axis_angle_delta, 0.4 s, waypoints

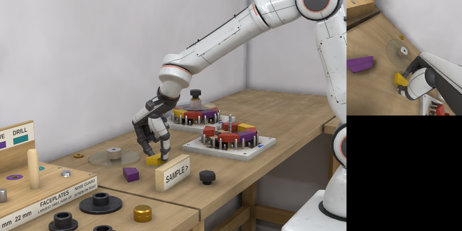R 635 17 28, -11 -21 -97, 98 -18 -7, 14, tips 21 42 176, 22 92 178, 9 62 98, -14 57 87, -30 57 78. Base. Camera -227 1308 503, 52 -83 -22, -85 -53 -1

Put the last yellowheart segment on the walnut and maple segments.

position: -0.9 -2.0 2.6; rotation: -0.01 0.01 1.00 6.7; gripper: 0.0; thumb: 0.1 1.5 -0.4; index: 0.2 -1.5 -0.4; middle: 0.0 0.0 -0.6; ring: -0.1 0.2 -0.6; little: 0.0 0.1 -0.5
base: 0.0 0.0 0.0
